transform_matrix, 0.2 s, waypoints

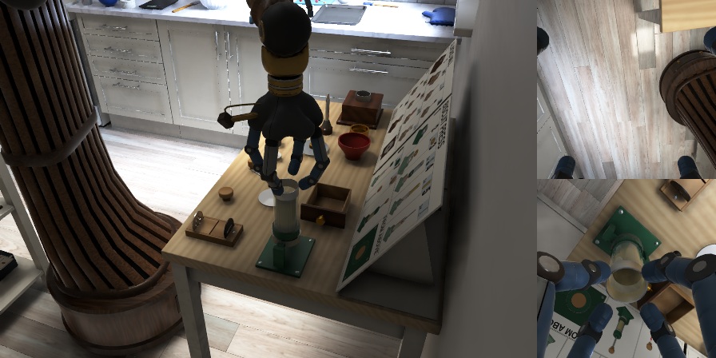R 700 -588 1087, 0 -1 -100, 38 93 0, 52, tips 0 -36 178, 35 0 178, 0 36 178, -36 0 178. L 662 345 1142, 0 0 -100, 35 -94 0, 195, tips 0 110 179, 110 0 179, 0 -110 179, -110 0 179. Base. Camera 719 -1293 1576, -6 82 -57, 100 6 -3
right matrix: -0.927 0.375 0.002 0.700 0.375 0.927 -0.005 -0.588 -0.004 -0.004 -1.000 1.087; gripper: 0.052; thumb: 0.000 -0.036 0.178; index: 0.035 0.000 0.178; middle: 0.000 0.036 0.178; ring: -0.036 0.000 0.178
left matrix: 0.938 0.346 -0.003 0.662 0.346 -0.938 0.001 0.345 -0.002 -0.002 -1.000 1.142; gripper: 0.195; thumb: 0.000 0.110 0.179; index: 0.110 0.000 0.179; middle: 0.000 -0.110 0.179; ring: -0.110 0.000 0.179
base: 0.000 0.000 0.000

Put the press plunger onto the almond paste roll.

right matrix: -0.942 0.334 0.001 0.699 0.334 0.942 -0.006 -0.580 -0.003 -0.005 -1.000 1.102; gripper: 0.037; thumb: 0.000 -0.027 0.179; index: 0.027 0.000 0.179; middle: 0.000 0.027 0.179; ring: -0.027 0.000 0.178
left matrix: 0.938 0.346 -0.003 0.662 0.346 -0.938 0.001 0.345 -0.003 -0.002 -1.000 1.142
